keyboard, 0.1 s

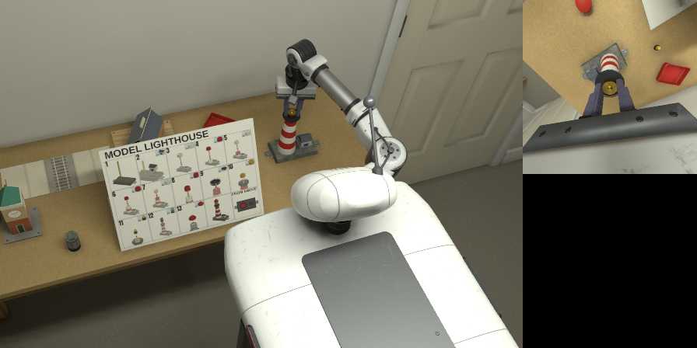R 192 1363 1278, 0 100 0, -100 0 -4, 24. Base. Camera 1548, 6 79 61, 100 -7 0

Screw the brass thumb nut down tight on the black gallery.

> e11 x10
